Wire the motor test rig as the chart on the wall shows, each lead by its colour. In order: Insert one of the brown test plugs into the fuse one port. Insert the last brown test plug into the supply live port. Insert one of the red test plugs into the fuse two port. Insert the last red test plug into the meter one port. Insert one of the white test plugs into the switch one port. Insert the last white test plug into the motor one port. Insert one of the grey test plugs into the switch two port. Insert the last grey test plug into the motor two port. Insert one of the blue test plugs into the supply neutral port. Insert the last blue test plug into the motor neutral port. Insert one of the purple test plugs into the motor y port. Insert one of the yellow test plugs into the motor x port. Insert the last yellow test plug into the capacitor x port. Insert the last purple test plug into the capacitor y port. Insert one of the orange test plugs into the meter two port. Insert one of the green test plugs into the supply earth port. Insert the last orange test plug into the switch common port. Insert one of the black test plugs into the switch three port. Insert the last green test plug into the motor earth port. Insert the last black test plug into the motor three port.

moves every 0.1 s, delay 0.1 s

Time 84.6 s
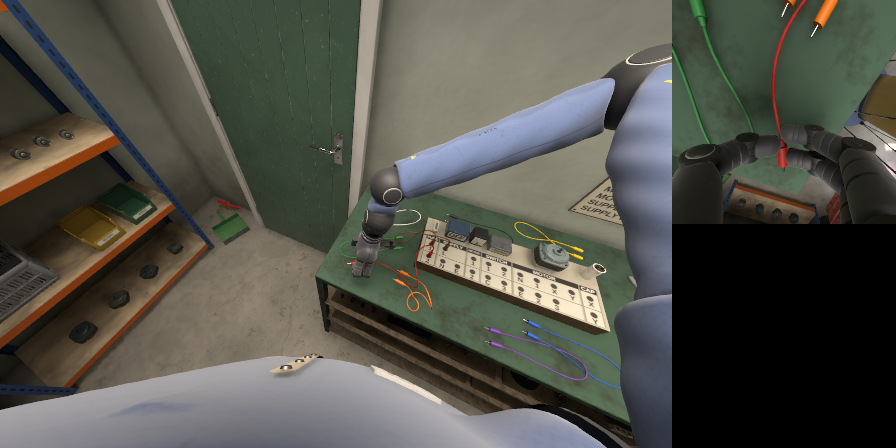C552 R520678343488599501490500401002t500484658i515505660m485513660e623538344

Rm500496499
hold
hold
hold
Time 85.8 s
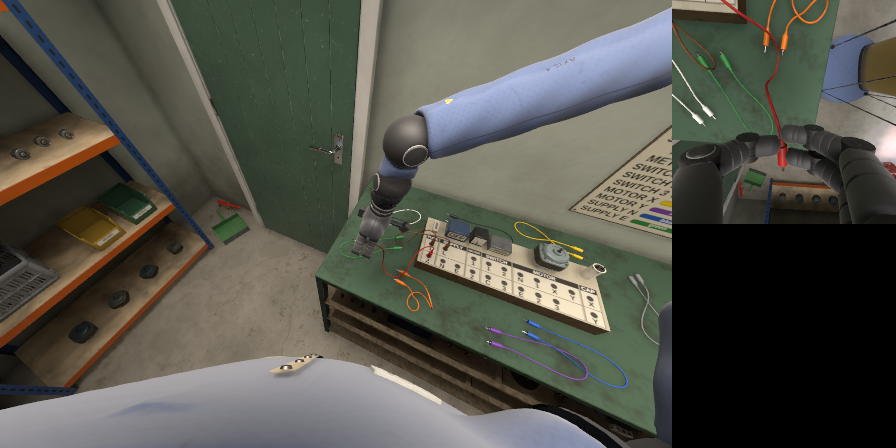C552 R524640342490599507447500415002t500485659i515505660m485513661e630510333

R530447500499540499500m500494497e526462464
R535454500497544498500t500507496i500495497e526468464
R540466500494548497500e525479468
R544478501491551496500e526491472
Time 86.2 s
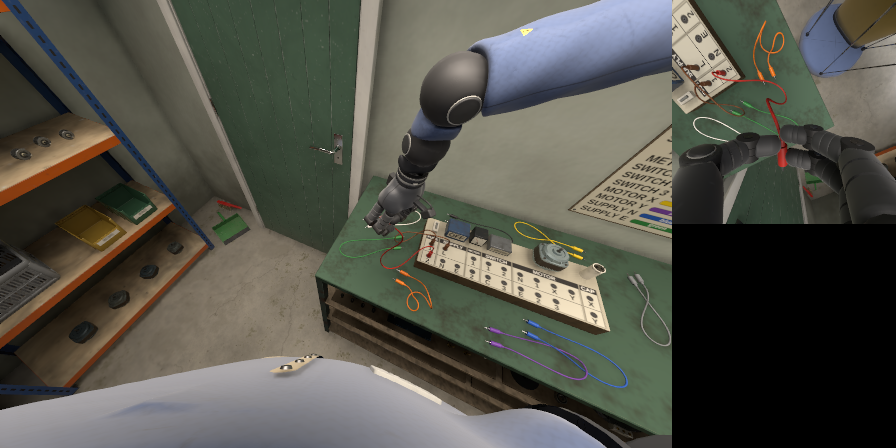C552 R540620343496600508406499466001t500485659i515504660m485513661e641495318

R547488502487551498500m500493496e533504471
R548494503485551500500e539515469
R549498502484549503500e545524464
R548499501484547505500e547523456
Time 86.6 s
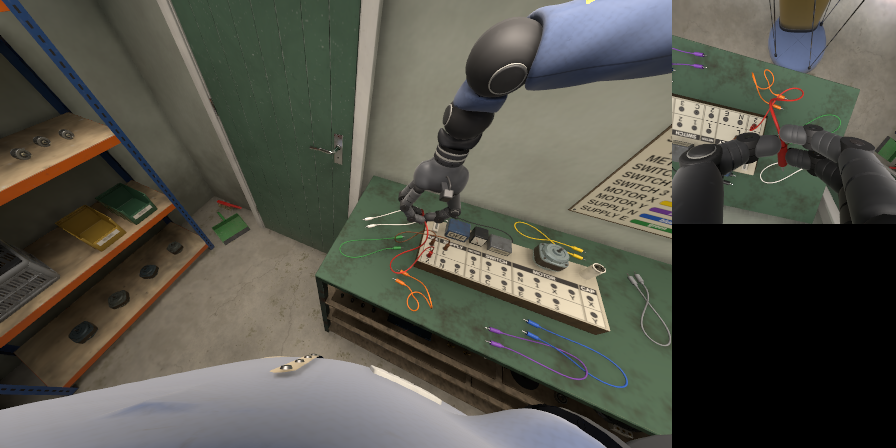C552 R561617343493599489409499542001t500485659i515504660m485513661e658500303

R545499500486544508500e547526449
R539499500488539510500e547534446
R536499499490535510500e543537445
R533500499493533511500e539537440
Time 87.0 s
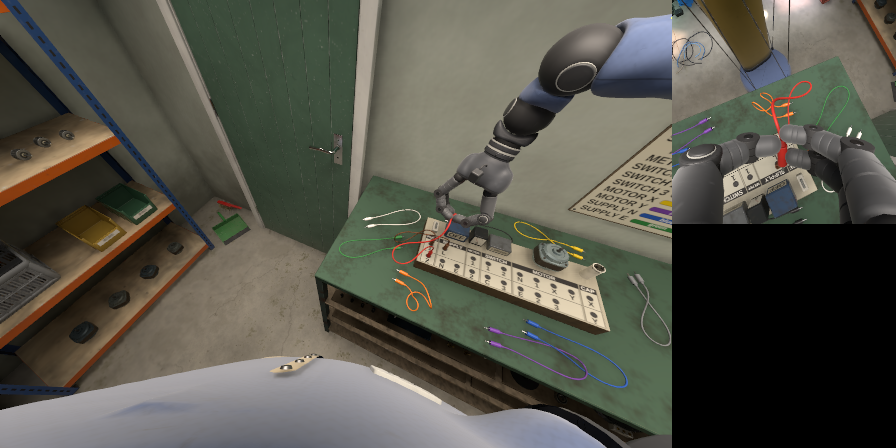C552 R579617343469593481451501587001t500485659i515504660m485513661e678513279

R530500499495530511500
R529500498496528512500
R528500498497527512500
R527500498499527512500
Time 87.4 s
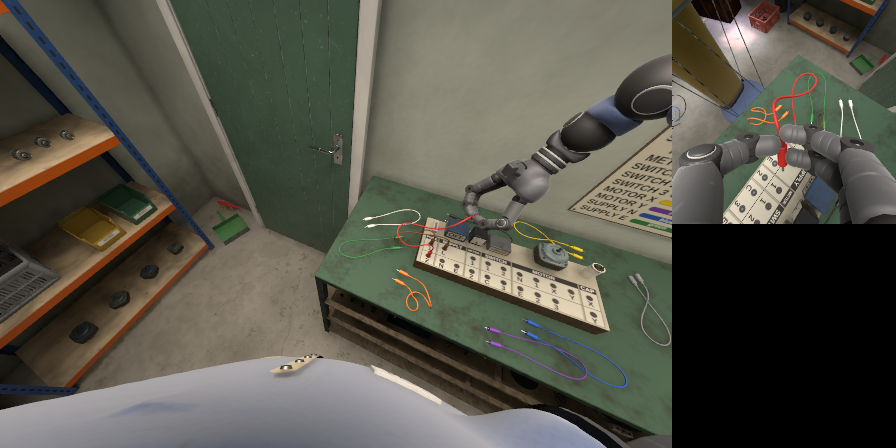C552 R593617344446584494494503600001t500485659i515504660m485513661e691530251

R525500498500526512500
R525501497501526513500
R523503497503525513500
R522505497504525513500
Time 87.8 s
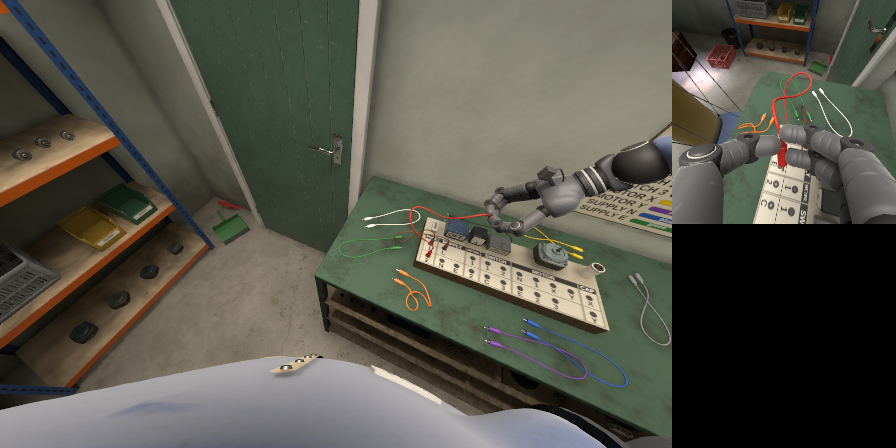C552 R604618344433572519533505594001t500485659i515504660m485513661e696546221

R523506497505525513500
R522510497507525513500
R521517497509527513500e486530428
R520522497511529514500e482531429
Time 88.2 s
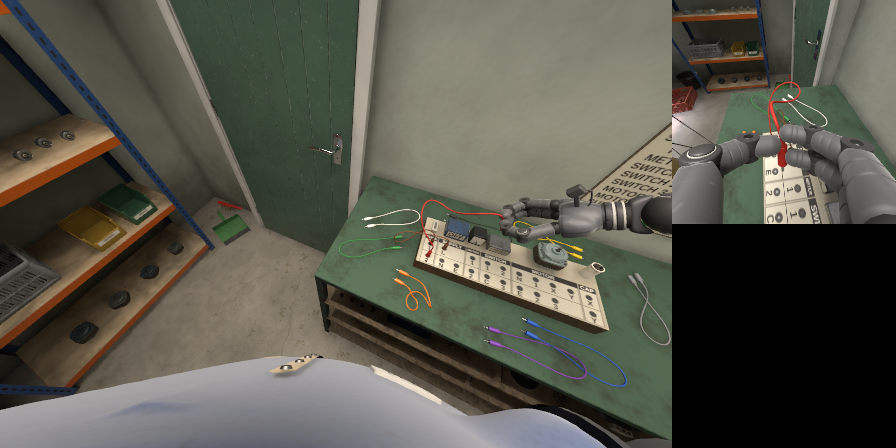C552 R614623344435556551565507576001t500485659i515504660m485513661e692559192

R518526497512527514500
R512529497512521511500
R507532499512517508500
R505534500512516508500e499506497
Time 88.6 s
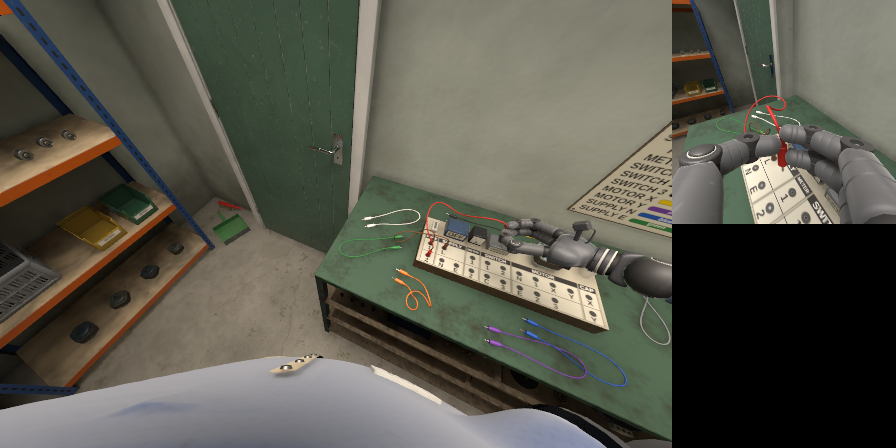C552 R621634344447536576584510554001t500485659i515504660m485513661e688565177

R503530499510512507500e504501511
R501523499507506504500e508494522
R498520500505503502500e511488532
R497519500504502502500t500506497i500496498m500494497e511488539
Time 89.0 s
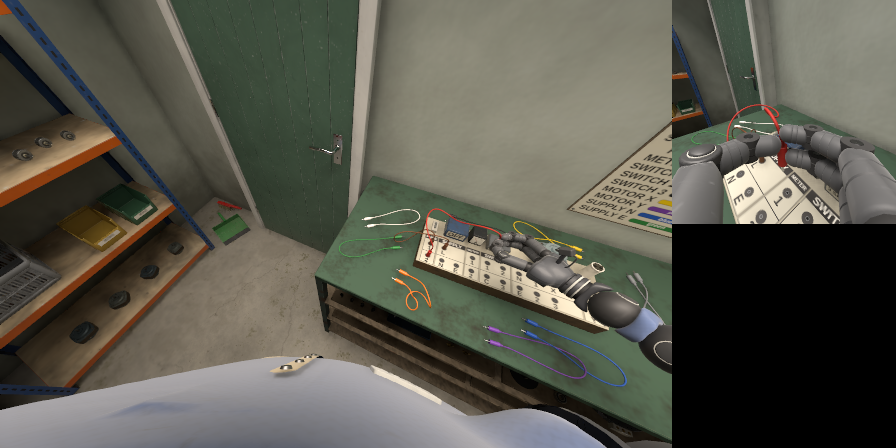C552 R623647345456521587590511542001t500485659i515504660m485513661e690564185

R497519501504502502500
R497519502504502502500
R495522505503501501500t500505498i500497499m500495498
R494524507502501501500t500505497i500497498
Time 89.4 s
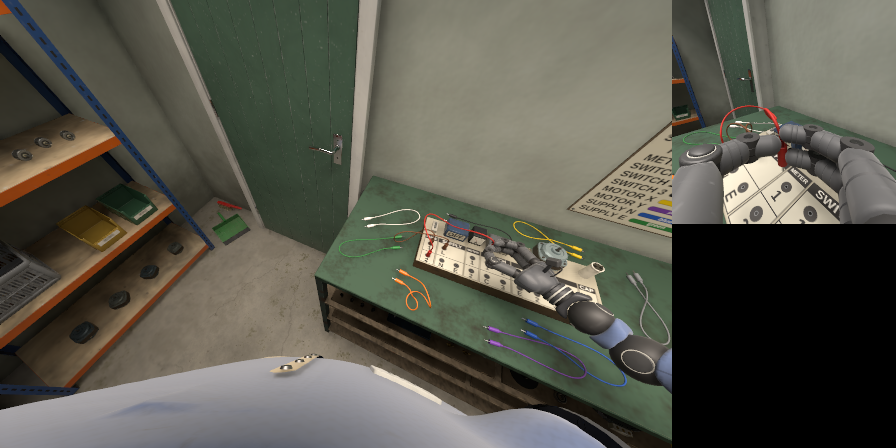C552 R622657346457516589590512541001t500485659i515504660m485513661e695561205

R495518507t500504498i500498499m500496498
R496511505e501506521
R497504501e500505508
Re500502501
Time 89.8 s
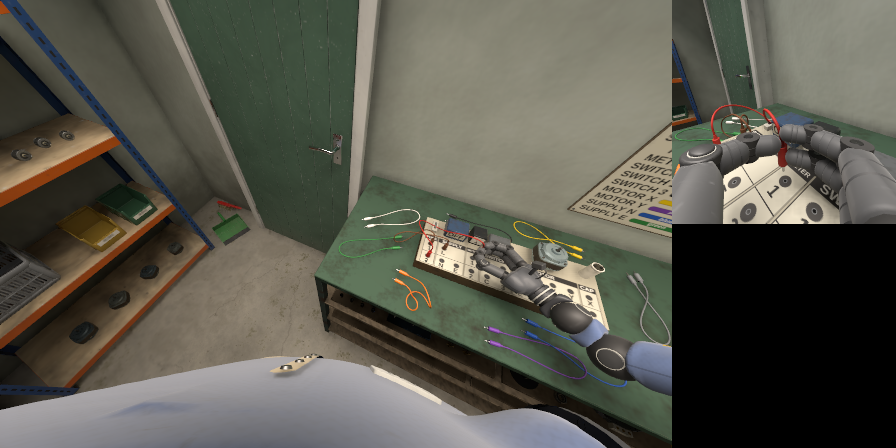C552 R621663348458514589590512541001t500485659i515504660m485513661e695563216

hold
hold
R501504499501500500500
R503509497e499508506
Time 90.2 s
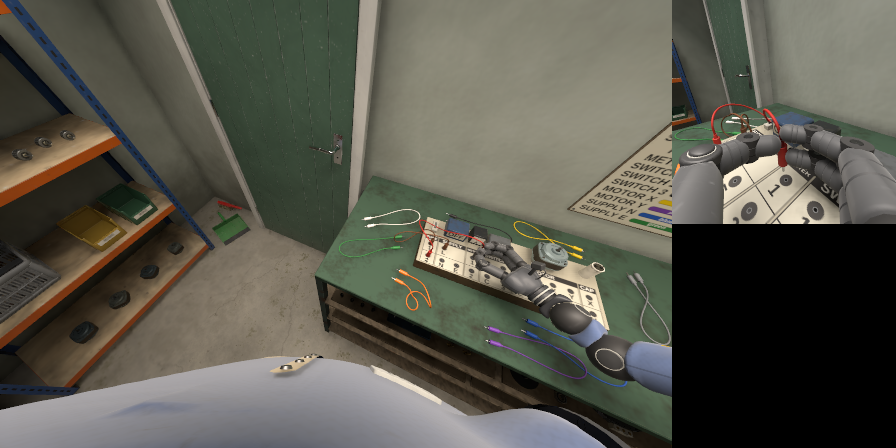C552 R621663348458514590590512541001t500485659i515504660m485513661e695563217

R501508498501500499500e499509502
R498504500e500505502
R497502502500500500500e499506505
R497503503e500505504
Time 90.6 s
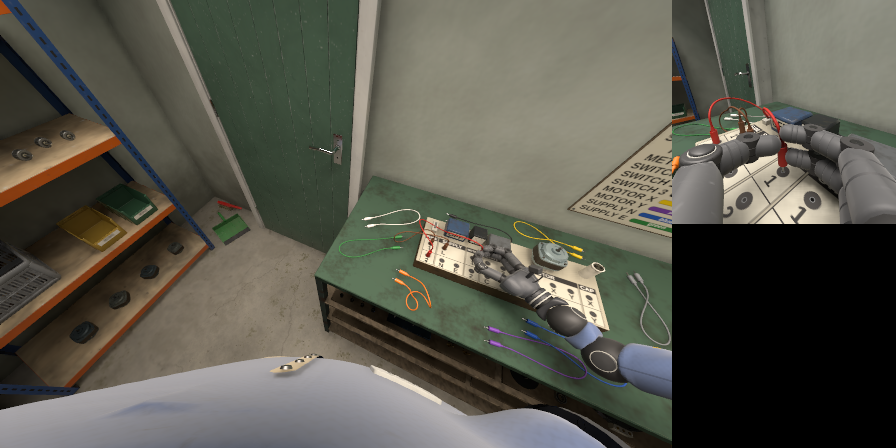C552 R621667348458513590590511541001t500485659i515504660m485513661e695566218

R498503501
R499502500
R499502499e500503500
R499502498e499505499
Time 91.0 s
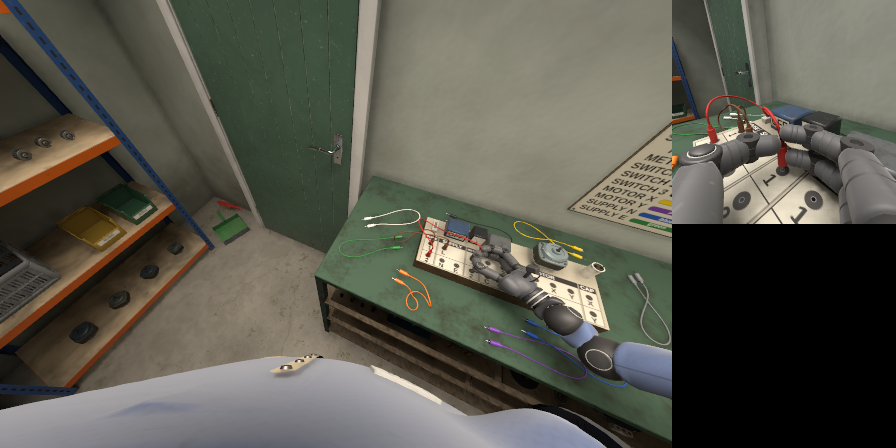C552 R621668349458513590590511541001t500485659i515504660m485513661e695568219

Re500502499
R499500499t500505498i500497498m500495498
Rt500505497m500494497
Rt500506497i500496497
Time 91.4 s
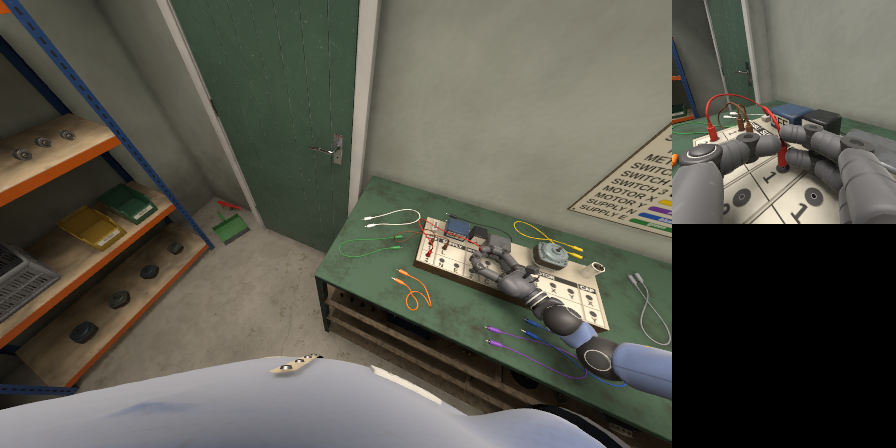C552 R621669349458513590590511541001t500485659i515504660m485513661e695568219

Rt500508495i500494496m500492496
Rt500513492i500491494m500489494
R499500499t500516490i500488492m500486492
R499503499m500485492e499506499
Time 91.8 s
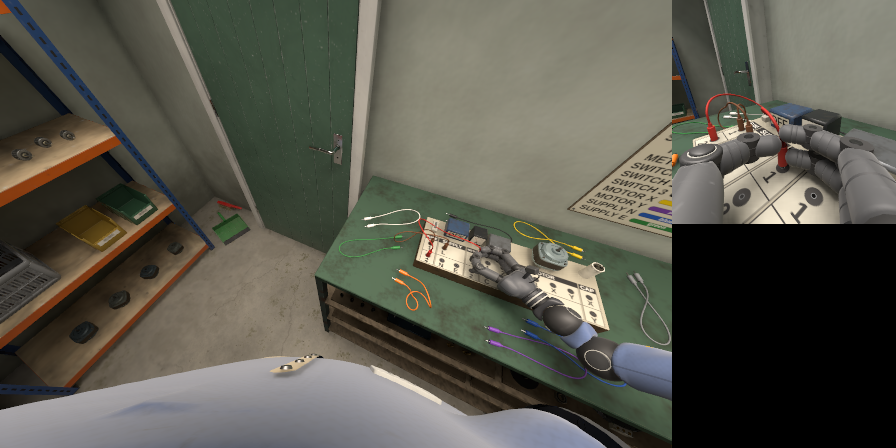C552 R621669348458513590590511541000t500486659i515503660m485513661e695568219

R499505499t500516490e499507500
R499507498e499507502
R499508498e499507504
R499507499i500489493e499507503
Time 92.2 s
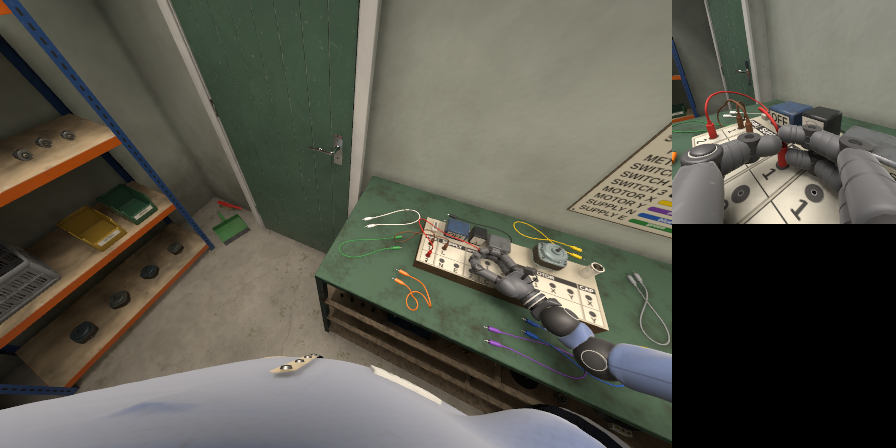C552 R621671349458513590590511541000t500486659i515503659m485513661e695571219

R498506499e499507500
hold
R499506498
hold
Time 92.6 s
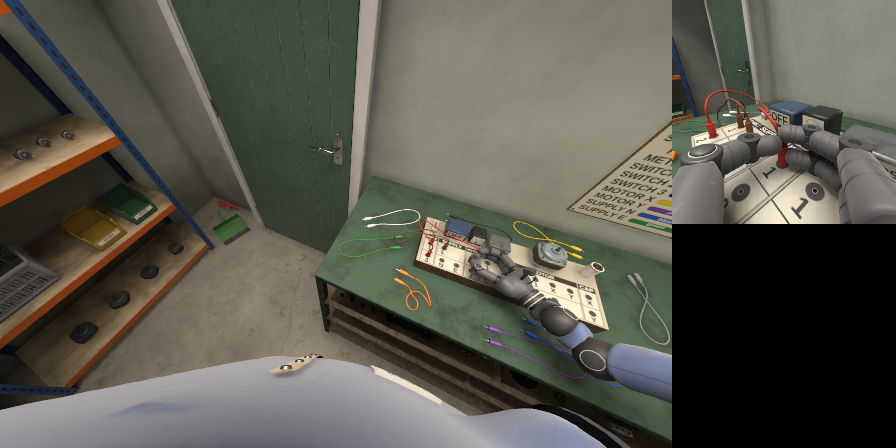C552 R621671349458513590591511541000t500486659i515502659m485513661e695571218

hold
R499503498t500514491i500492494m500487493
R499500498t500506495i500502498m500495496
R500499498t500496499i500514500m500504498
R500499497t500492501i500517501m500508499
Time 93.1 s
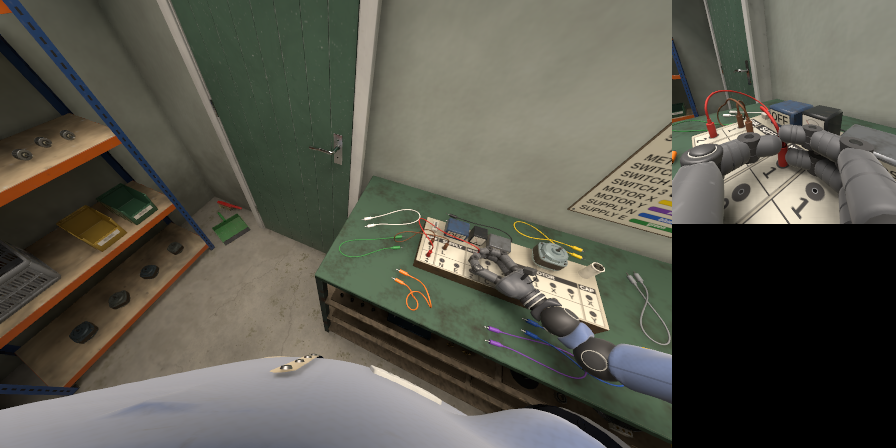C552 R621671348458514590590511541002t500485658i515506659m485513660e695571217

Rt500491501i500517501m500508500
R499497497t500494500i500509501
R499497498t500498499i500503500m500502500
hold
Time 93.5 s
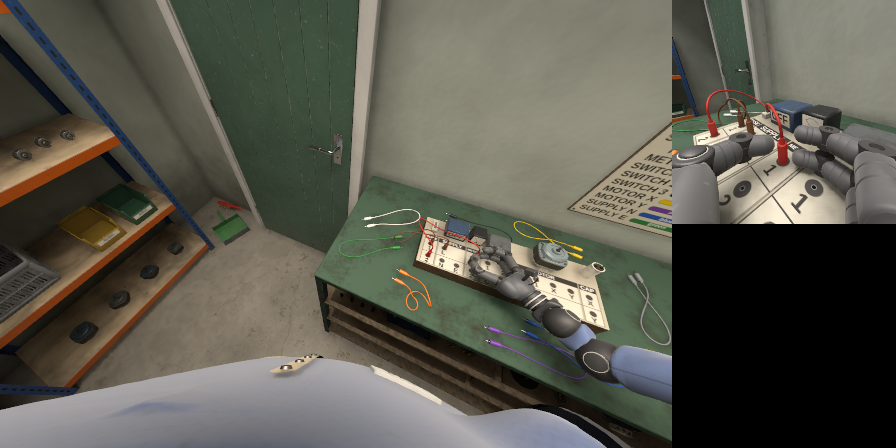C552 R621671347458513590590511541022t500477659i515521660m485521660e695570216

Rt500501500
hold
R499499499
R500498496
R502497492
R506493484
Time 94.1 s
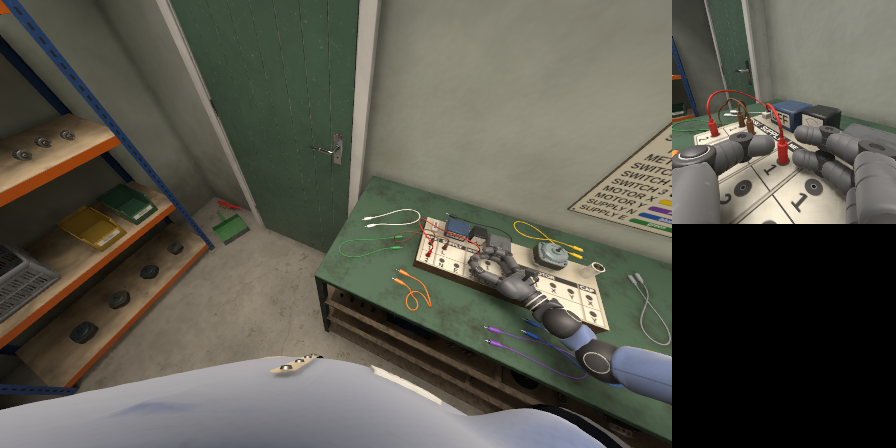C552 R622670346458513590590511541021t500478659i515521660m485521660e695570214

R510487477
R512476472499500499500
R512465471497499498500
R506455480494498496500
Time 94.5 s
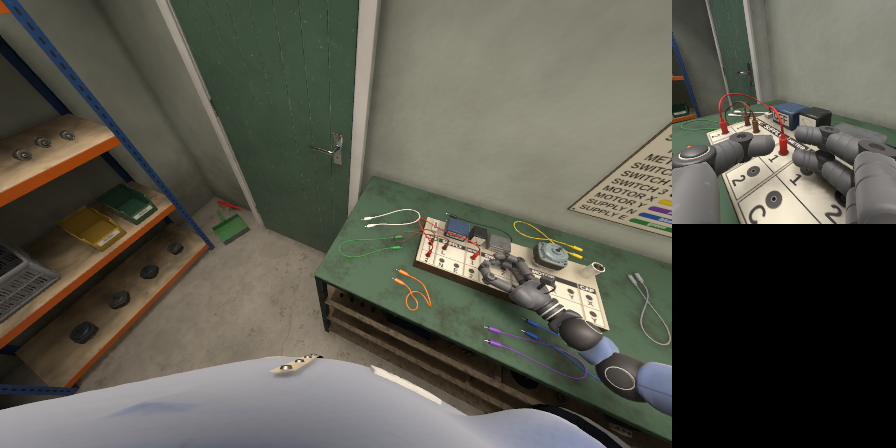C552 R626663336458515590591511541021t500478659i515521660m485521660e693560196

R500448491491496495500
R495449500489492493500
R490454506488488492500
R487458510488485491500
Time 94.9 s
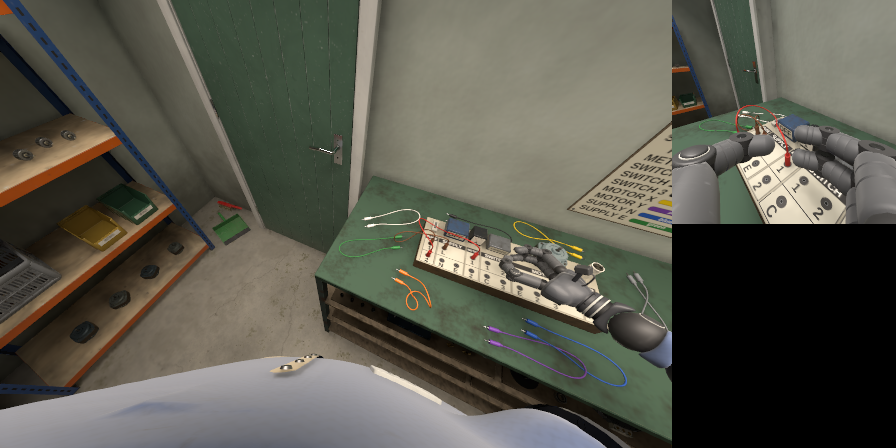C552 R627643334453531583588509546020t500478659i515521660m485521660e688548176

R484462512488482490500
R480466514488478488500
R478468516488476487500
R478473517489476487500
